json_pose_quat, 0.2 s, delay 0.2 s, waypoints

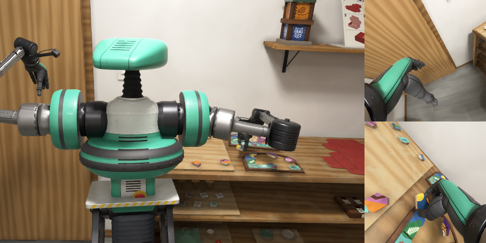R 390 -533 71, 1 -1 -100, 99 10 1, 26, tips 15 17 125, 14 72 125, 6 45 63, -10 43 56, -22 41 51. L 447 373 329, 1 0 -100, -100 0 -1, 96, tips 15 12 123, 21 -106 124, 4 -106 125, -13 -107 122, -28 -104 102. Base. Camera -942 15 681, 93 -17 -33, -16 -99 5
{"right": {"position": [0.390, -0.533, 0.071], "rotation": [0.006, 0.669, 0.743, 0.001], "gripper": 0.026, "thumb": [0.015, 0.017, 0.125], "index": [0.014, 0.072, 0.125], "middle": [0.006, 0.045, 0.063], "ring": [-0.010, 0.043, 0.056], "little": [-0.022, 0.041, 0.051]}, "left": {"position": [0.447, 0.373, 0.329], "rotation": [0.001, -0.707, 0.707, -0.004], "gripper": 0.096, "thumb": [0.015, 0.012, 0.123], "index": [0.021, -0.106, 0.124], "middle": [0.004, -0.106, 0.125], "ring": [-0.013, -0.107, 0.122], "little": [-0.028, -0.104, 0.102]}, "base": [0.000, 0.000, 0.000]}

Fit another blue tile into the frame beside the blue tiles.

{"right": {"position": [0.363, -0.604, 0.056], "rotation": [0.009, 0.855, 0.519, 0.004], "gripper": 0.011, "thumb": [0.016, 0.026, 0.124], "index": [0.016, 0.063, 0.124], "ring": [-0.010, 0.044, 0.055], "little": [-0.021, 0.040, 0.051]}, "left": {"rotation": [0.000, -0.707, 0.707, 0.001]}}
